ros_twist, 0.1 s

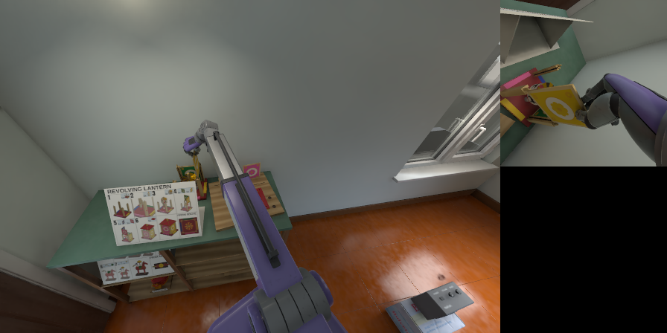R 842 -34 302, 44 -16 -88, 32 95 -2, 1, tips 15 40 122, 24 56 122, 7 55 123, -8 29 71, -17 31 63. Base. Camera 28 124 860, 64 -42 -65, -55 -84 0

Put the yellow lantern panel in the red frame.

twist: {linear: {x: -0.005, y: 0.000, z: -0.115}, angular: {x: -0.07, y: 0.06, z: -0.09}}
gripper: {position: 0.000}
thumb: {thumb_x: 0.000, thumb_y: 0.000, thumb_z: 0.000}
index: {index_x: 0.000, index_y: 0.000, index_z: 0.000}
middle: {middle_x: 0.000, middle_y: 0.000, middle_z: 0.000}
ring: {ring_x: 0.000, ring_y: 0.000, ring_z: 0.000}
little: {little_x: 0.000, little_y: 0.000, little_z: 0.000}
cmd_vel: {linear: {x: 0.000, y: 0.000}, angular: {z: 0.00}}
